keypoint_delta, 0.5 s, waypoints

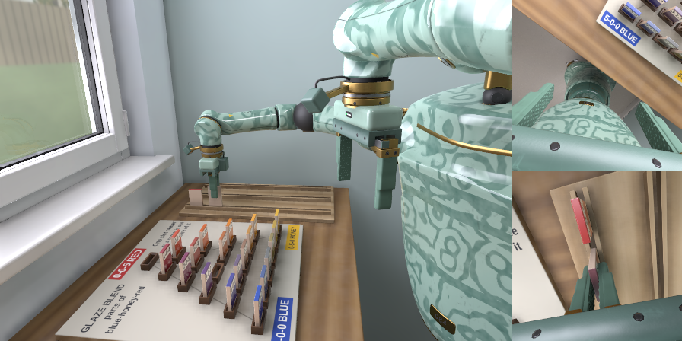R -142 401 1035, 0 100 0, 20 0 98, 7. L 149 191 503, 0 100 0, -20 0 98, 110. Base. Camera 466, -1 31 95, 100 4 0

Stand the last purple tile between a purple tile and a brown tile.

R505427459496500509504500492 L500500500 B500500500
